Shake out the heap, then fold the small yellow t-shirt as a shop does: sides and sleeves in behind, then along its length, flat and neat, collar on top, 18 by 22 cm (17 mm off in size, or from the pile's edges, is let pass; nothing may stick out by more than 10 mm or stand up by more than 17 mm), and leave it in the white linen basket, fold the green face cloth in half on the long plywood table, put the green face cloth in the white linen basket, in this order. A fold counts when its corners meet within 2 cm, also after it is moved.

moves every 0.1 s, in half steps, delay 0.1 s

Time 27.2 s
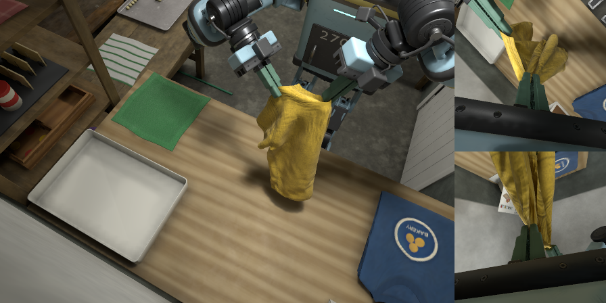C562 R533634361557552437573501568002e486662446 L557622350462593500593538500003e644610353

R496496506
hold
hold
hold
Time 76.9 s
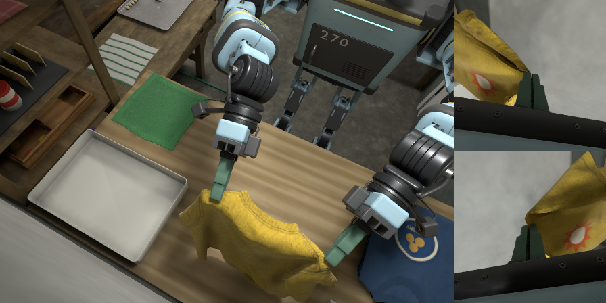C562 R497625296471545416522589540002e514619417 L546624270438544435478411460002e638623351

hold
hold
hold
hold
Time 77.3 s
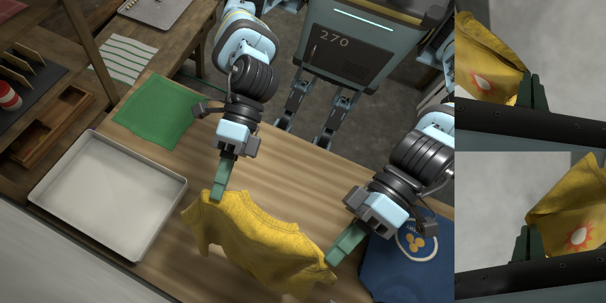C562 R497625296471545416522589540002e514619417 L546624270438544435478411460002e638623351

hold
hold
hold
hold
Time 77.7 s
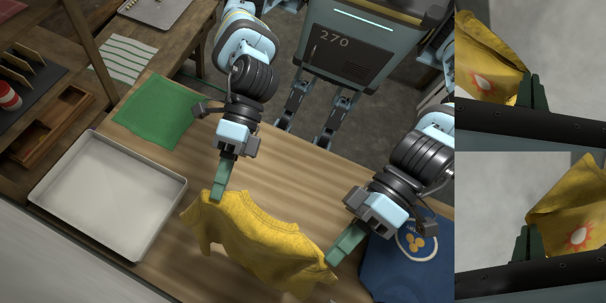C562 R497625296471545416522589540002e514619417 L546624270438544435478411460002e638623351

hold
hold
hold
hold
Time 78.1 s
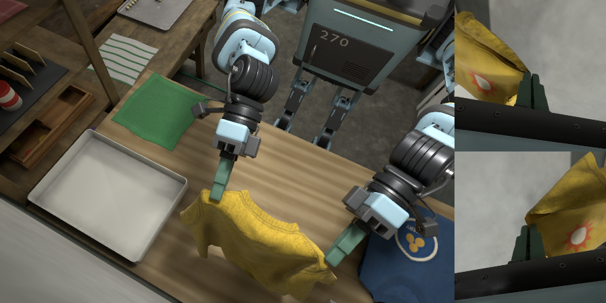C562 R497625296471545416522589540002e514619417 L546624270438544435478411460002e638623351

hold
R502522502504500498500 L502522502504500498500
R502542506508500496500e492506502 L504542506508500496500
R502552510510500496500 L504552510510500496500
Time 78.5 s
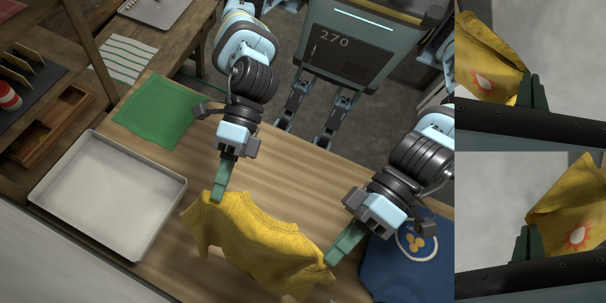C562 R497628297471547417523588542002e514620417 L546627270438546436477412458002e638623351

R507544514510500496500 L507544514512500493500
R513544525514500493500 L513542523514500493500
R518538537516500491500 L520536535514500493500e537500486
R524534551516500491500 L528532549514500491500
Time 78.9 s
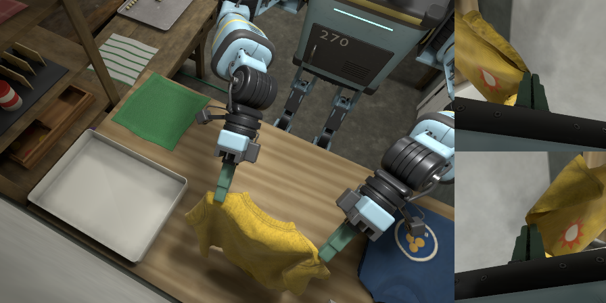C562 R499638301473555421527583549002e510621419 L548637274441554441474417451002e641626349

R533532563516500493500 L533528563514500491500
R537530572516500493500e458488540 L537528570516500493500
R539532576516500491500e460488542 L539530574516502493500
R537534574516500491500 L539532572516502491500
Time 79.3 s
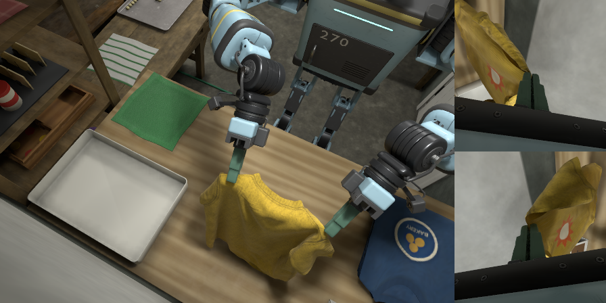C562 R506644314476564427531576557002e502620427 L555643288444563447469424442002e654626345

R535536568516500491500 L535532566516500491500e544498496
R531538561514500493500 L531536559514500491500e536500498
R528540555514500493500 L528540555512500493500e530506497
R526542551514500493500 L526542551512500493500e532510499
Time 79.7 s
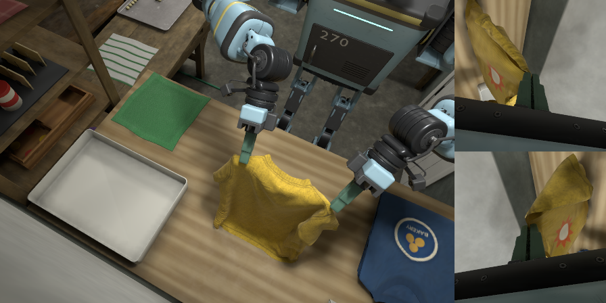C562 R514652328480572434535568564002e495620434 L563651301448571453465432436002e664627344

R526550549514500493500 L526548549514500493500
R526546549512500493500 L526544547512500495500
R526550551512500493500 L526550549512500493500
R526550553512500493500 L528552553512500493500
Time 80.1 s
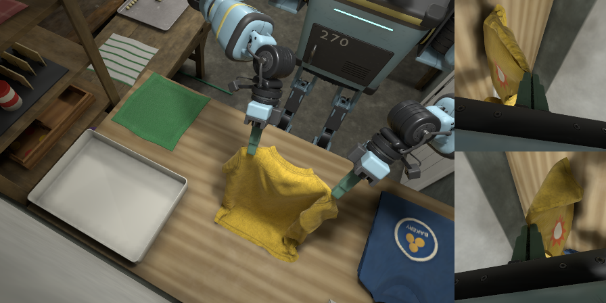C562 R520662338484579441538560570002e491622438 L569661312451577459462439430002e670630344

R528552555512500493500 L528552555512502493500
R529556557514500493500e487512515 L531556557514502493500e524512501
R529556557514500493500e489512513 L531556557514500493500
R529558557514500493500e489516513 L531556559514500493500
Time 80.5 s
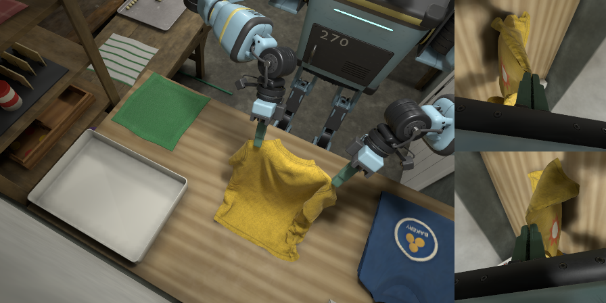C562 R526674350488584448541552575002e488626441 L575673324455583467459448425002e676633343

R531560559514500493500e490522508 L531560559514500491500
R531556557514500493500e490522508 L529558557512500493500
R529558557514500493500e492522506 L531560557514500493500
R528556555514500493500e492520508 L531556557514500493500
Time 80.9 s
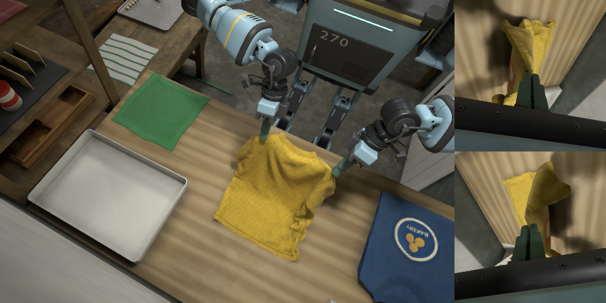C562 R532686362492589456543543579002e486630443 L582685336459588475457457421002e680637344

R528554555514500491500e494520506 L528556555514500491500
R528556555516500491500 L528556553516500491500
R527556555516500491500 L528558555516500491500
R526552553516500491500 L528554553514500491500
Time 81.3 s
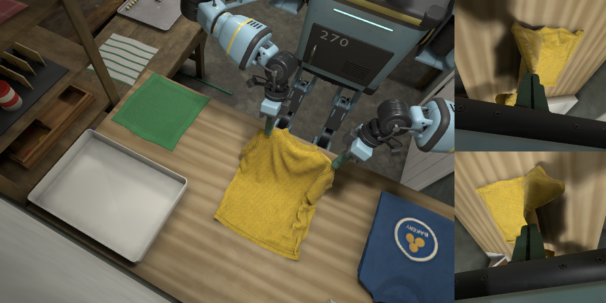C562 R539698374497594465545532583002e484635445 L588698348464592484455468416002e683642344

R526554553516500493500 L528554553514502491500
R528554551516500493500 L528554553516500493500
R526550547514498493500 L526550549516500493500
R515530529508500494500 L517532529
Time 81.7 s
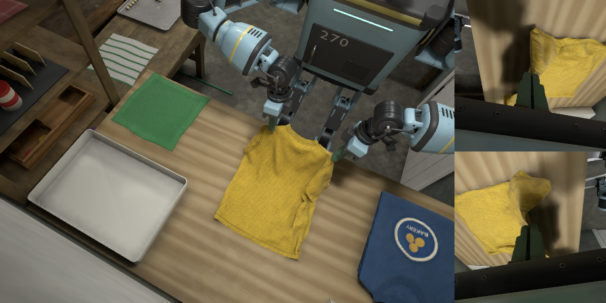C562 R545710385502597476547520586002e484641445 L594709360469595494454480414002e685648344

R505510512
L500500502
hold
hold
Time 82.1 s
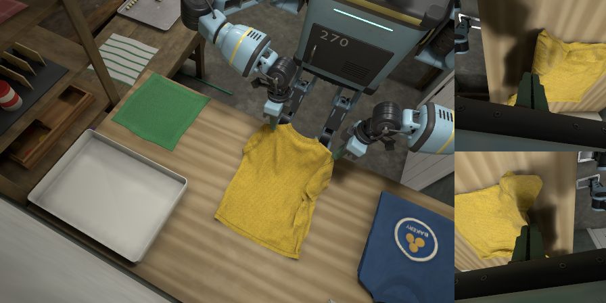C562 R546712388504597478547517586002e484643446 L596712362471596497453482414002e686650345

hold
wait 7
R508526502502500500500e506508490 L498528506502500498500
R514550503504500498500e511522483 L497554514504500498500
R516560505506500498500 L495564518506500498500
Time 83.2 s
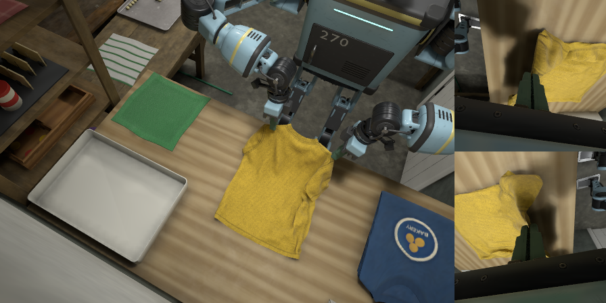C562 R547714388504598478547517586002e484644445 L596714363471596497453483414002e685651345

R518554503 L493556516
R520554501 L491556518e480526501
R520554501498500500500 L489554519498500500500
R518550501496500500500 L489550517496500502500
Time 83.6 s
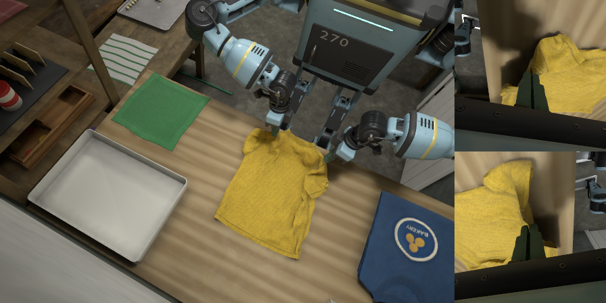C562 R550727388505598481547514587002e487651441 L594727366472596499453486413002e681658345

R516544503494500502500 L495544514494500502500
R511536512492500504500 L507538516492500504500
R505530522488500505500 L517532515490500506500
R501524530488500507500 L525524515488500507500
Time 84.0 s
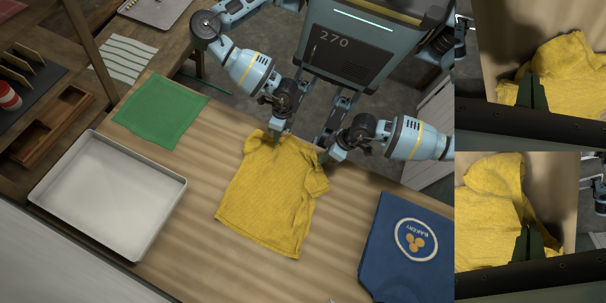C562 R554737389503597477547519586002e489658439 L593737370471595495453481414002e679665346

R499518532488500507500e497516514 L525518517488500507500
R497514528490500504500e495510512 L525514515490500504500
R497510524492500504500e495510514 L523510513492500504500
R499508524 L521508513494500502500
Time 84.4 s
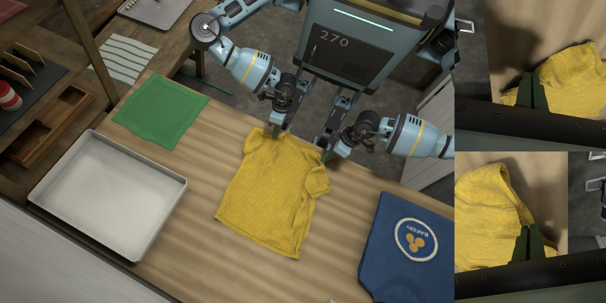C562 R554741395499595468546528584002e488662443 L598741373466593488454472416002e684669349

R499504522494500502500 L519506511494500502500
R499506522494500502500 L519506511496500502500
R499502518494500502500 L516502509496500504500
R500500510
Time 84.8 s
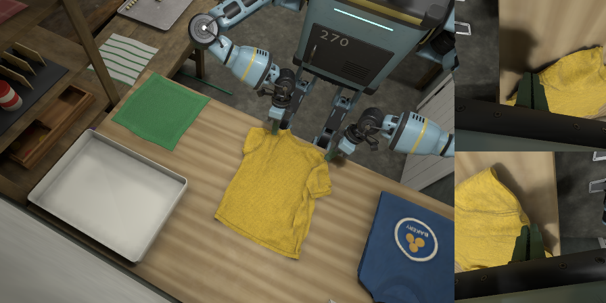C562 R553742400497593465545533583002e487665446 L602742376464592484454468417002e688671350

hold
L500500500
hold
R500500500
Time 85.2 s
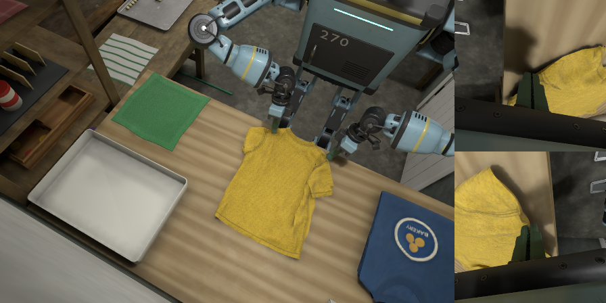C562 R553743402497593463545534583002e487665447 L604743376463591483455466417002e689671351

hold
hold
R500500500500500500510 L500500500498500500510
R500500500500500500507 L500498500498500500507
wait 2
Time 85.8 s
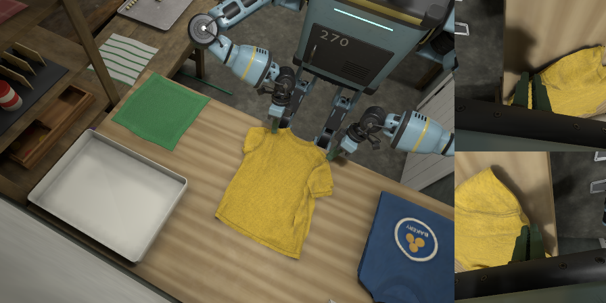C562 R553743402497593463545534583002e487665447 L604742376463591482455466418007e689672351

hold
hold
R498500500500500500507 L500500500500500500509
R500498500
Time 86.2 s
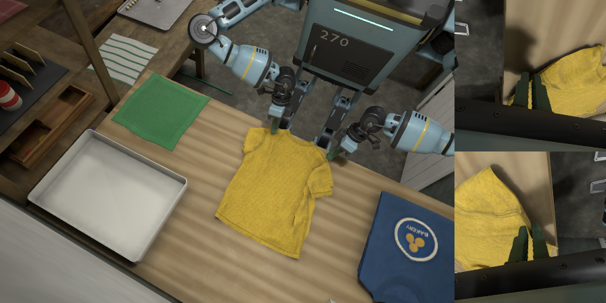C562 R553743402497593463545534583009e487665447 L604742376463591482455466418007e689672351

R500492504502500500505 L502492502502500498511
R500480508504500498500 L506480504504498494500
R499470512506500498504 L510470506506498492504
R497466516510500496500 L514466507506498492500
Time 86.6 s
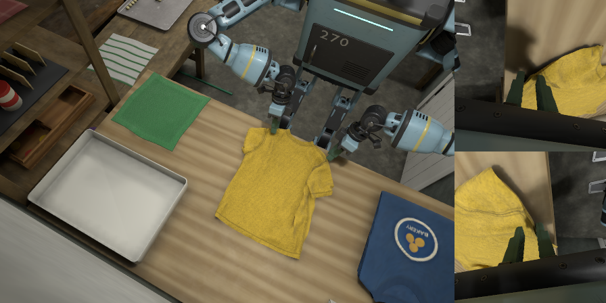C562 R553740402497593465545533583020e486664447 L605740376465592483455468417020e689670351

R489468515512502495500 L516466497508498492503
R474474505514508495500 L513474477509500488500e501460486
R460478494516510493506 L506478452511500485503
R445482484518512493500e479458527 L503482430513498483500
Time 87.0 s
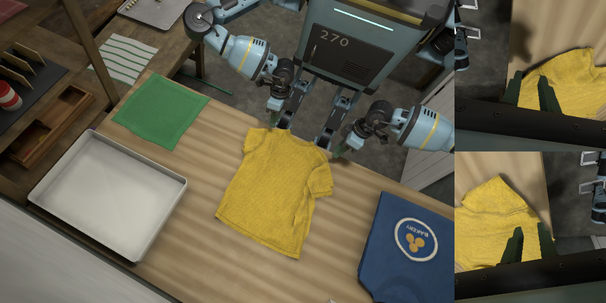C562 R551734405500596472548524584024e483658450 L608734375472595488453476415027e690664349

R435484479518512493500 L500482414513498483503
R431488477518512493500 L500486406513500483500
R433490477518512493506 L500490410513500483503
R439490479518512493500 L498490422513498483500
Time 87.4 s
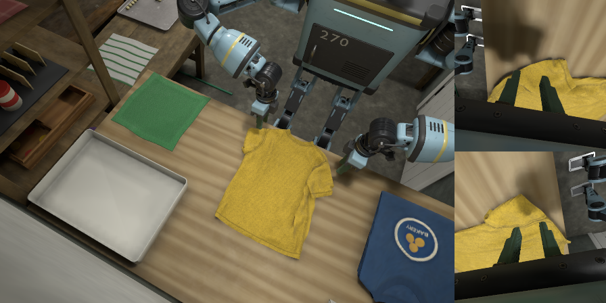C562 R537730401503599485557510582030e479650456 L608730358484599497452490413033e689655346

R457492486514510495500 L500492446509498488500
R480496493 L499494474504500494500
R496498500502502500500
R500500502 L502502500
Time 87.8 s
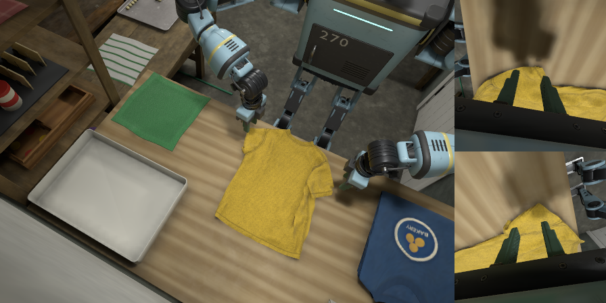C562 R528729398507600494562501578036e478648458 L607728346492600504452500412036e685653345

hold
R500508498500494502500 L498508500500498498500
R502522498502484504500 L492522502498492496500
R502534498504474506500 L486534505498488494500
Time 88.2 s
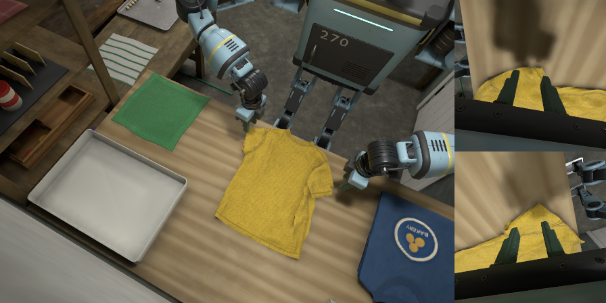C562 R528729398506600494561501579036e479648458 L607729346493600504452500412036e685653345

R502542498504472506500 L482542507498488492500
R500542496502472506497e513510471 L484544505496488492497
R502542498502472508500 L486542505496488492497
R502536498502478506500 L490536502498490494500e472514501
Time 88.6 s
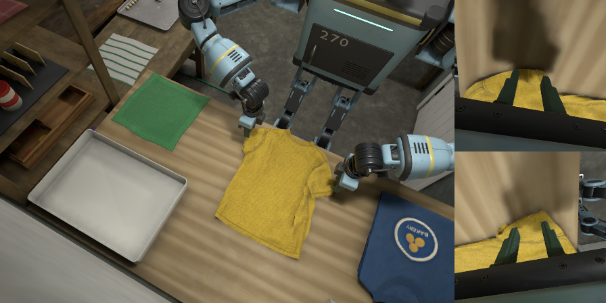C562 R528737398503600499544500590036e481651452 L604737347498600501460501408036e678658345

R502532500 L494532502498494498500e482510501
R500528498500496500500 L496526500
R500526502 L498524502
R502516500 L496514500
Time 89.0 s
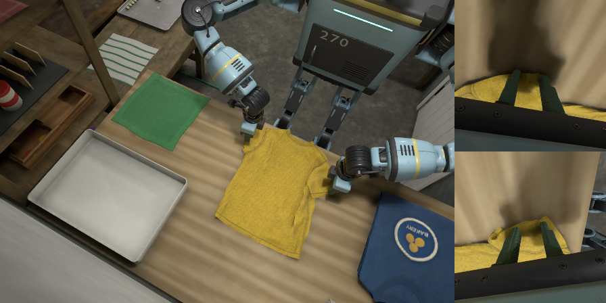C562 R529745398500600500535500594033e483654449 L603745348501600500465500406033e673661345

L500508500
R500506500
hold
hold
hold
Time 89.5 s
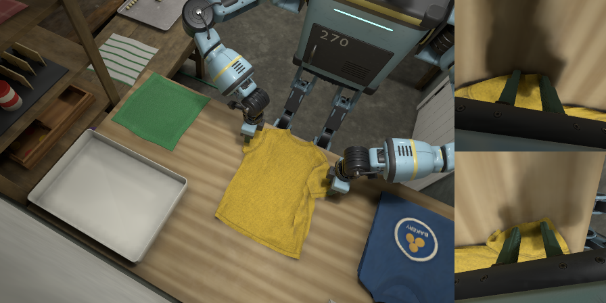C562 R529746398500600500534500594033e483655448 L602746347500600500465500406033e673662345

R500506500500502500492 L500506500502500500493
hold
hold
hold
R500506502502500500492 L502506500500500498492
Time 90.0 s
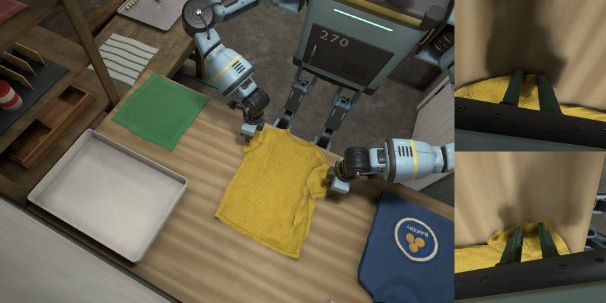C562 R529746397500600499535501594026e483655448 L602746347499600500465500406026e673662345

hold
hold
R500506500500500500500
R500506500500500500493 L502506502502500498493
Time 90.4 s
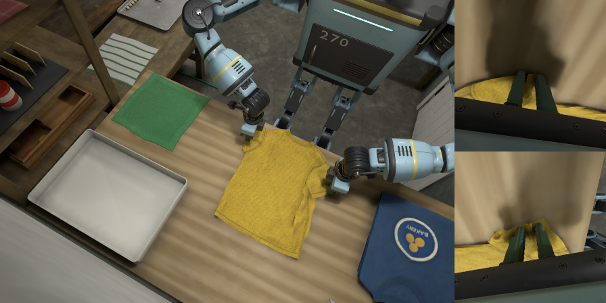C562 R529746397500600500535500594018e483655448 L602746347500600499465499406019e673662345

hold
hold
hold
R500506502500500500496 L502506502500500500496
hold
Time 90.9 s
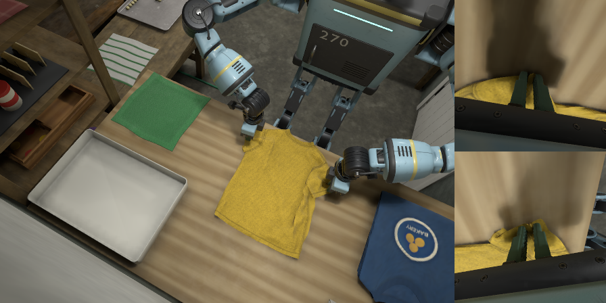C562 R529746397500600500535500594012e483655448 L602746347500600500465500406012e673662345

hold
hold
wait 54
R498498502 L510492500504508502500
R498490502 L516480497504516506500
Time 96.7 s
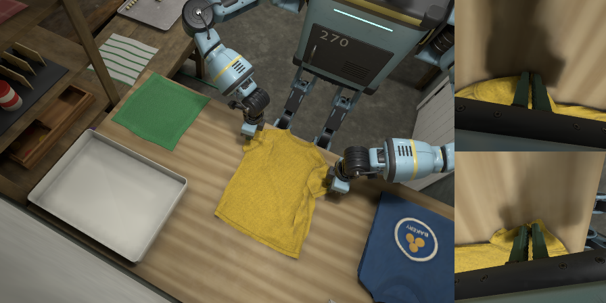C562 R529746398500600499535501594008e483655448 L602745347499600500465500406007e673662345

R498484500502500500495 L520474495504520508495
R500484500 L520476497504520508500
L522486499504518508500
R498498502 L522496499504516506500
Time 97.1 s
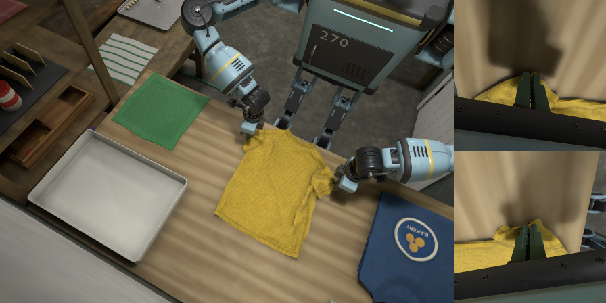C562 R529743398500600500535500594003e483654449 L606740347494600503452500412004e680659345

L524500499504516506500
L526500499504516506500
R498502500 L526502501504516506500
R498502502 L524502501504516506500
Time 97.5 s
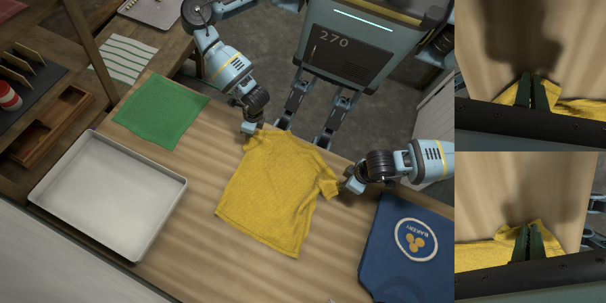C562 R528743398500600500535500594003e482653449 L612740347490599507442500419004e688658346

L520502499504518506500
L518500499504516504500
L510500502502510502500
hold
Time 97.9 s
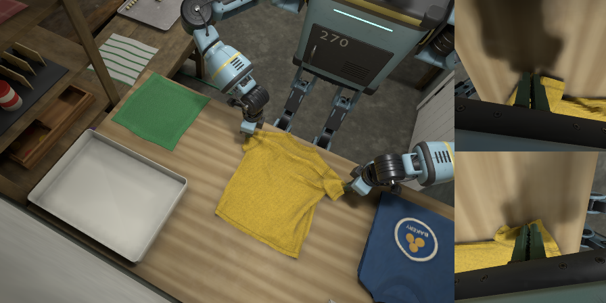C562 R528743398500600500535500594003e482653450 L616740347488599512433500426004e693658348

L500502500
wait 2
R500500500
hold
L502502504
R500502502 L509504512
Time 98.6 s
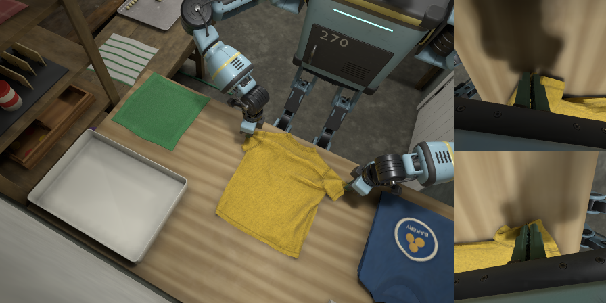C562 R528743398500600500535500594003e482653450 L616740347488599511432500426004e693658348

R500502504 L513506519
R502502504 L515506523e512496503
R502502504 L513506523
R502502504 L513506523
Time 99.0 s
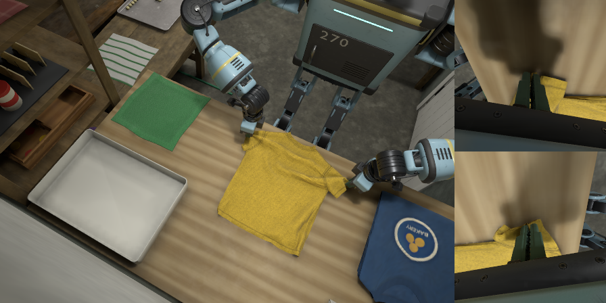C562 R528743399500600500535500594003e482654450 L618741351488599511432500426004e696658349

R502502504 L513506519
L507504512
hold
L500500500
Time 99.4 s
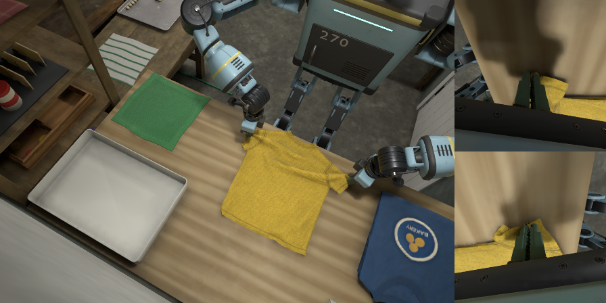C562 R529743399500600500535500594003e482654450 L620742354488599511432500426004e698658350

hold
R500496500500500504500 L500496500498500496500
R500482498505500516500 L496486502489500486500
R502468498507500524500 L494474504481500477500
R504460498509500528500 L494466502477500475500
